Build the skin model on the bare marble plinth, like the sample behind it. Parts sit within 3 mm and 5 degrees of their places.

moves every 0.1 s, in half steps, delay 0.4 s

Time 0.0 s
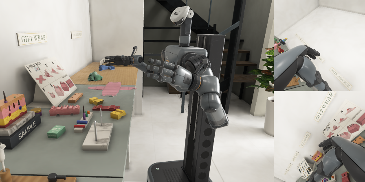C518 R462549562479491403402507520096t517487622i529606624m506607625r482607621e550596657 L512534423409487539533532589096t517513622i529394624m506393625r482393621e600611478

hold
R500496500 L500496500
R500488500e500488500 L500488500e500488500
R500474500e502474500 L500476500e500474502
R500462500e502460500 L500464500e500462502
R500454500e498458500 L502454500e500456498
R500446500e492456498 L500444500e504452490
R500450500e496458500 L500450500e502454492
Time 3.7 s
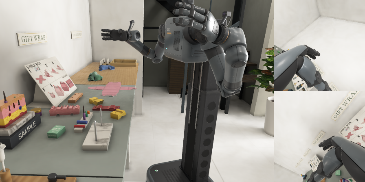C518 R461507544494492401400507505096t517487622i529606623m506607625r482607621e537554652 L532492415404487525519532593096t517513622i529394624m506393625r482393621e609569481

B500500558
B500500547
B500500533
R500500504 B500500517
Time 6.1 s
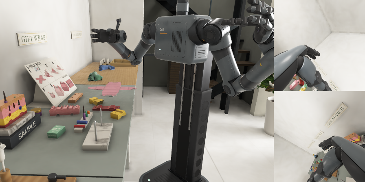C518 R457507498526491404404506473096t517487622i529606623m506607625r482607621e493554622 L566492397401486493489532594096t517513622i529394623m506393625r482393621e619569486

L480468512528528544500e498500496
L478466510534534552500e498502494
L478466506542538560500e494504492
L478470500550544564500e492504492
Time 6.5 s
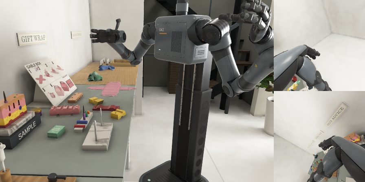C518 R457507498526491404404506473096t517487622i529606623m506607625r482607621e493554622 L563487399405468501495520598096t517513622i529394623m506393625r482393621e618569485

L480478494558552570500e492502492
L476490484568558574500
L468508474580564574500
L456526468588568576500
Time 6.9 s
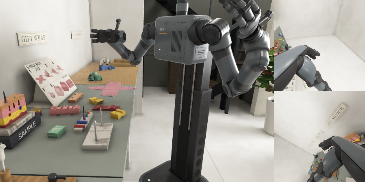C518 R457507497526492404404507473096t517487622i529606623m506607625r482607621e493554622 L559479401425435509515497599096t517513622i529394623m506393625r482393621e618569484

L440550466598572576500
L418576470608576572500
L396610478618574566500
L394658482626554548500
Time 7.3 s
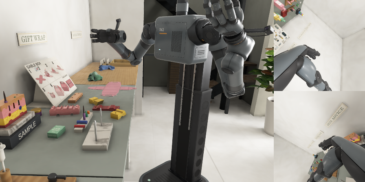C518 R457507497526491404404507473096t517487622i529606623m506607625r482607621e493554622 L554479395477404482572471563096t517513622i529394623m506393625r482393621e614570482

L422702486620526514500e526490512
L454732496612510488500e540482510
L468702510602510486500e544478480
L464632512588514498500e534476440
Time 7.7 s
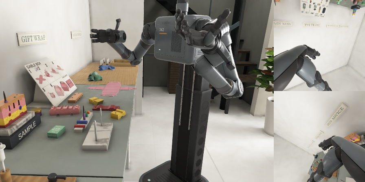C518 R457507498526491404404507473096t517487622i529606623m506607625r482607621e493554622 L534503387493443418599489499096t517513622i529394623m506393625r482393621e614571481

L456570510576516508500e522472414
L452540514570516508500e514468408
L454528524566516506500e510464412
L462522534562516502500e508460418
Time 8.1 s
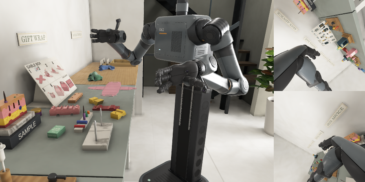C518 R457507498526491404404507473096t517487622i529606623m506607625r482607621e493554622 L526544387484508402598490483096t517513622i529394623m506393625r482393621e619568482

L470518542562514496500e506458422
L478512548560514490500e502454428
L484504552554512488500e500452436
L490500554550510484500e500452440
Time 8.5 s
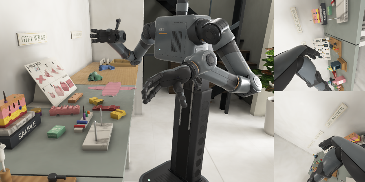C518 R457507497526492404404507473096t517487622i529606623m506607625r482607621e493554622 L515555392472553420596507471096t517513622i529394623m506393625r482393621e623562464

L498496554546510482500e498454446
L506492552542508480500e498456454
L510490550536506480500e498456460
L512488546532506480500e500460466
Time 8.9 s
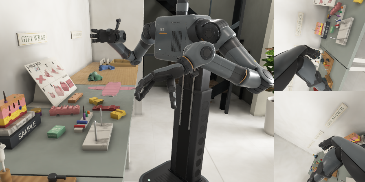C518 R457507497526491404404507473096t517487622i529606623m506607625r482607621e493554622 L511558403472582451594512467096t517513622i529394623m506393625r482393621e624553449

L514486540528506482500e496462470
L514486536524504484500e496466476
L514488532520502484500e498472480
L514488526516502486500e496476484
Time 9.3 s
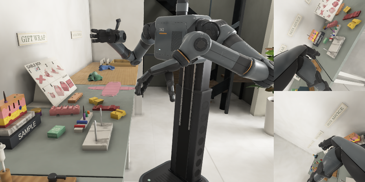C518 R457507498526491404404507473096t517487622i529606623m506607625r482607621e493554622 L513557416484596478593508465096t517513622i529394623m506393625r482393621e623543439

L510490520512502490500e498482488
L508492512508502492500e498486492
L504496506e500494496
L502498502
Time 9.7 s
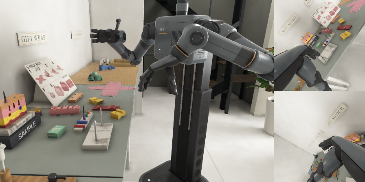C518 R457507498526491404404507473096t517487622i529606623m506607625r482607621e493554622 L517554424497600496593502463096t517513622i529394623m506393625r482393621e623534432

hold
hold
hold
L486494522500502500500t500495501i499505501m500506500r501506500
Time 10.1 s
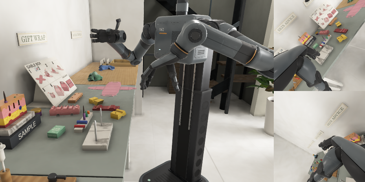C518 R457507498526491404404507473096t517487622i529606623m506607625r482607621e493554622 L518553426500600500593500462096t517513622i529394623m506393625r482393621e622532431

L470486546500506500500t500489502i499511501m500511500r501511500
L454482568500514500500i499512501m500512500r501512500
L444486584502520500500t500488500i499512500m500512500r501512500
L440490590502524500500t500496500i500501500m500501500r501506500
L438494592500524502500t500485501i500507501m500503500r500505500
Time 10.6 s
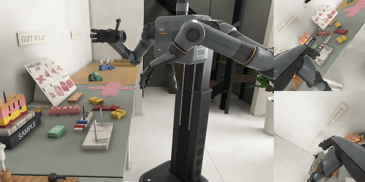C518 R457507497526492404404506473096t517487622i529606623m506607625r482607621e493554622 L516552431500600499592499460092t517508623i528400625m506399625r483399621e620532430

L438498594500524502500t500498500i500503500m500504500r500503500
L440502594502524502500t500494500m500503500
L438506594502524500500t501483499i499509500m500506500
L438510594500524500500t500499500i500501500m500501500
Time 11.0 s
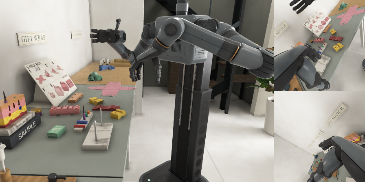C518 R457507498526491404404507473096t517487622i529606623m506607625r482607621e493554622 L503550449501600499584499446072t517496624i528409625m506407625r484410621e605531422

L438512594500524502500t500506500i500498500m500501500
L438516594502524502500t499511499e398526522
L440520592502526502500
L440524592502526502500
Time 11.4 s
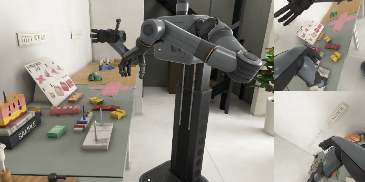C518 R457507497526491404404507473096t517487622i529606623m506607625r482607621e493554622 L492551466501600499575499434054t518485624i527416625m506412625r484412621e589533420

L440530590502526502500t500501500
L442536588502526502500
L444542586500528502500
L444546584500530502500
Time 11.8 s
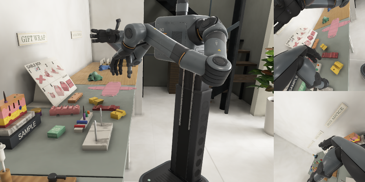C518 R457507497526491404404507473096t517487622i529606623m506607625r482607621e493554622 L479554486501600499561499421065t517494623i527412625m506412625r484412621e566537424

L446554582502530502500
L448564578502532502500
L454574570502534502500
L458582562502534502500
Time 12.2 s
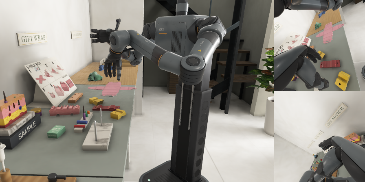C518 R457507497526491404404507473096t517487622i529606623m506607625r482607621e493554622 L465564507501600499541499409066t517495624i527412625m506412625r484412621e543538436

L466592552502534500500
L472598542502532500500
L482600528502526502500
L490598518500518502500
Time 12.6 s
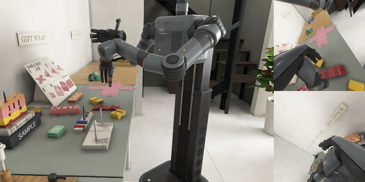C518 R457507498526491404404507473096t517487622i529606623m506607625r482607621e493554622 L456577520501600500521499402066t517495624i527412625m506412625r484412621e533539446

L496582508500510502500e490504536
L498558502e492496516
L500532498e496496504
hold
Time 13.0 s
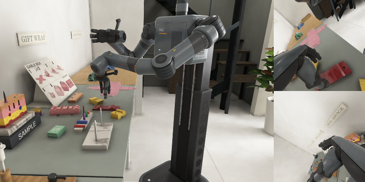C518 R457507498526491404404507473096t517487622i529606623m506607625r482607621e493554622 L451598528501600500499500400066t517495624i527412625m506412625r484412621e525540461

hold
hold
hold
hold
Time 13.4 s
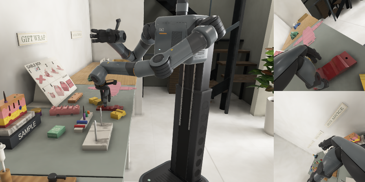C518 R457507498526491404404507473096t517487622i529606623m506607625r482607621e493554622 L450608529500600500496500400066t517495624i527412625m506412625r484412621e523540467

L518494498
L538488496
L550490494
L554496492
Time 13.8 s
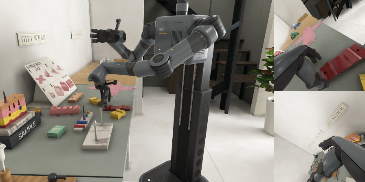C518 R457507498526491404404507473096t517487622i529606623m506607625r482607621e493554622 L451608529500600500497500400066t517495624i527412625m506412625r484412621e524541467

L552504494
L542508498
L524506500
hold
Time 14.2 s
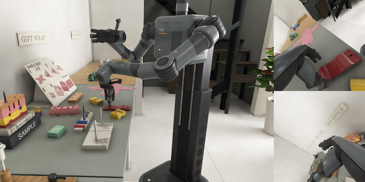C518 R457507498526491404404507473096t517487622i529606623m506607625r482607621e493554622 L458606528500600500497500400066t517495624i527412625m506412625r484412621e528543460

hold
hold
L502516500
L506530500
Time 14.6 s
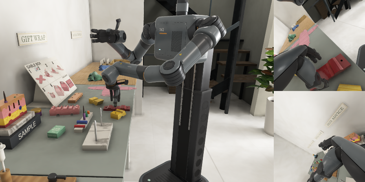C518 R457507498526491404404507473096t517487622i529606623m506607625r482607621e493554622 L466607527500600500497500400066t517495624i527412625m506412625r484412621e534546454

L506534500
L502530500
L500524500
L500518500
hold
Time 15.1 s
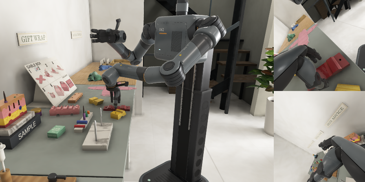C518 R457507498526491404404507473096t517487622i529606623m506607625r482607621e493554622 L466611527500600500497500400066t517495624i527412625m506412625r484412621e534547454

hold
hold
Lt500499500
hold
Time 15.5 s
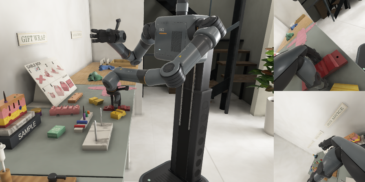C518 R457507498526491404404507473096t517487622i529606623m506607625r482607621e493554622 L467616528500600501496501400066t517495624i527412625m506412624r484412621e535548456

L502504498i500500499
L502502498498500498500t500496500i500501499m500503500r500503500
Lt500494500i500504500m500505500r500505500
L500502498i499506500
Lt500495500i499506500m500505500r500505500
Lt500495500i500505500m500505500r500505500
Li500505500m500505500r500505500
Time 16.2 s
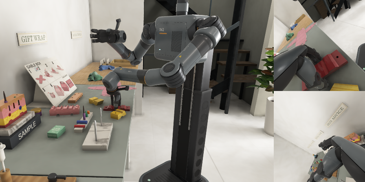C518 R457507498526491404404507473096t517487622i529606623m506607625r482607621e493554622 L467616528501600500497500400064t517493623i527413624m506413624r484413621e534548456

Lt500496500i500505500m500505500r500505500
Lt500496500i500505500m500505500r500505500
Lt500496500i500500501m500504500r500505500
Lt500501500i500499500m500504500r500501500
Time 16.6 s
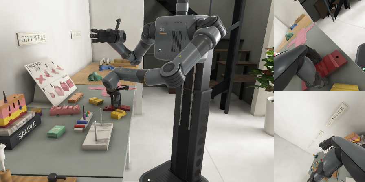C518 R457507498526491404404507473096t517487622i529606623m506607625r482607621e493554622 L467616528501600500496500400054t517489623i527419624m506418624r484419621e534548456

Lt500499500i500501500m500499500
Lt500490499i500505499m500501500r500501500
Lt501482498i499509499m500503500r500503499
Lt501477496i499512498m500505499
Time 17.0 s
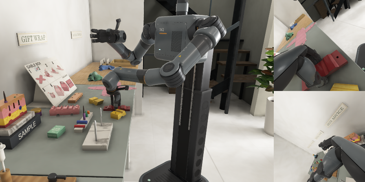C518 R457507498526491404404507473096t517487622i529606623m506607625r482607621e493554622 L467615528501600500496500400048t517487624i526423625m506423624r485424621e534548456

L502498498m500506499r500504499
L502486498t501478497i499513498m500507499
L500466498500498500500
L498440490500494502500
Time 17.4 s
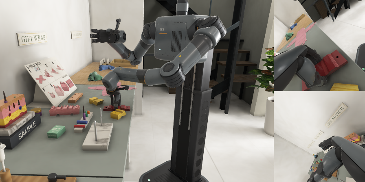C518 R457507498526491404404507473096t517487622i529606623m506607625r482607621e493554622 L467616528501600500497500400046t517486623i526424625m506423624r485424621e534548456

L496422478500488502500
L492414458500478500500
L490416440500468498500e524472442
L488426422500462500500
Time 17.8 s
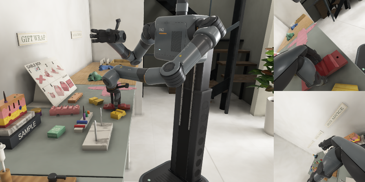C518 R457507498526491404404507473096t517487622i529606623m506607625r482607621e493554622 L467611527501600500498500400045t516486624i526425625m506424625r485424621e535547455

L486438412500460500500
L486450404500458500500
L486458400500458500500
L484466396500456500500
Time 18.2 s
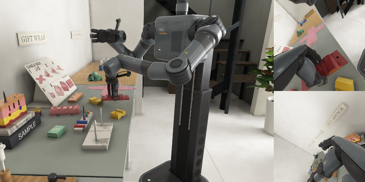C518 R457507498526491404404507473096t517487622i529606623m506607625r482607621e493554622 L464592514500600500520500402045t516486624i526425625m506424625r485424621e540541441

L484472394500456498500t502477496r500503500
L484478394500454498500
L482482392500452500500
L484488392500450502500
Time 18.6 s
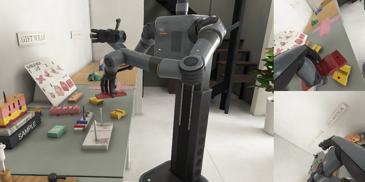C518 R457507498526491404404507473096t517487622i529606623m506607625r482607621e493554622 L462583496500600500546500411045t516486624i526425625m506424625r485424621e548539433

L486492394500446500500
L484496398498440500500
L484502406498438500500
L488506426500438500500
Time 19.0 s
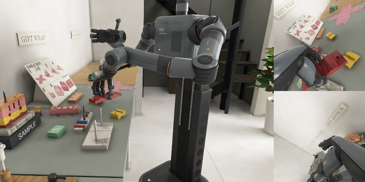C518 R457507498526491404404507473096t517487622i529606623m506607625r482607621e493554622 L458578470500600501577500436045t516486624i526425625m506424625r485424621e560536426

L492510446500440500500
L496518468498456500500
L498524486498474500500
L498516496
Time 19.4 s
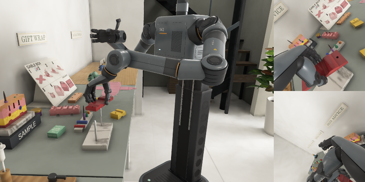C518 R457507497526492404404507473096t517487622i529606623m506607625r482607621e493554622 L455578452501600501596499471045t516486624i526425625m506424625r485424621e564537424

hold
hold
hold
hold
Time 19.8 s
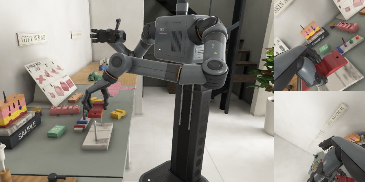C518 R457507498526491404404507473096t517487622i529606623m506607625r482607621e493554622 L454582446501600501600499499045t516486624i526425625m506424625r485424621e566541426

hold
L500508500
L500516500
L500518500
L500514498
L500514500
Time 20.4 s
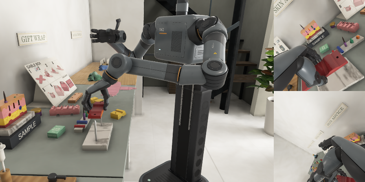C518 R457507498526491404404507473096t517487622i529606623m506607625r482607621e493554622 L454583446500600500600500499045t516486624i526425625m506424625r485424621e566541426

L500514500
L502510500
L502504500
hold
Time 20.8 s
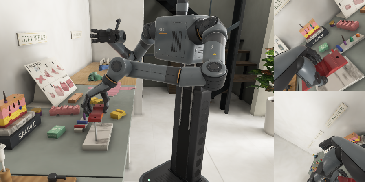C518 R457507497526491404404507473096t517487622i529606623m506607625r482607621e493554622 L454586445501600500600499499045t516486624i526425625m506424625r485424621e566542427

L500498500
L500500500
L500516500
L500532500t503478496m500507498
L500540500
L500542502
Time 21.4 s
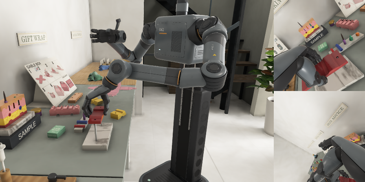C518 R457507497526491404404507473096t517487622i529606623m506607625r482607621e493554622 L454588445501600500600499499045t516486624i526425625m506424625r485424621e566543428

L502544500
L502544500
L500542502
L500540500
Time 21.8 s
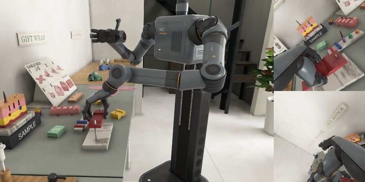C518 R457507497526491404404507473096t517487622i529606623m506607625r482607621e493554622 L454595445501600500600499499045t517486624i526425625m506424624r485424621e566546430

L502532500
L502526500t502483498i499509499m500505499
L500514502t501494500i500503500m500502500r500501500
L500504500t500501500i500499500m500499500r500499500
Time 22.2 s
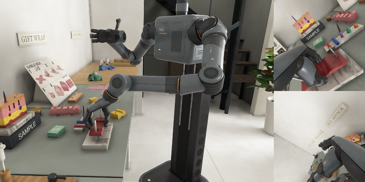C518 R457507497526491404404507473096t517487622i529606623m506607625r482607621e493554622 L453604446501600500600499499045t517486624i526425625m506424624r485424621e566549432

Lt500501500m500499500
Lt500501500i500498500m500498500r500498500
Lt500502500i500498500m500498500r500497500
Lt500505500i501493500m500494500r499493500
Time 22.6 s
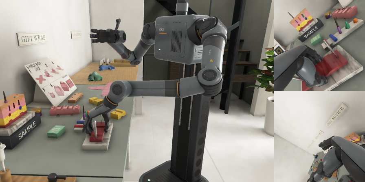C518 R457507497526491404404507473096t517487622i529606623m506607625r482607621e493554622 L453609446501600500600499499046t517487624i526424625m506424625r485424621e566550433

Lt500506500i501492500m500493500r499492500
Lt500503500m500494500
Li500498500
hold
hold
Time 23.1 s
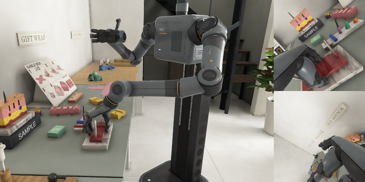C518 R457507498526491404404507473096t517487622i529606623m506607625r482607621e493554622 L454609446500600500600500499053t517490624i527420625m506420625r484420621e566550433

L500474500e500486486
L500444500
L500422500
L502414506502502500500
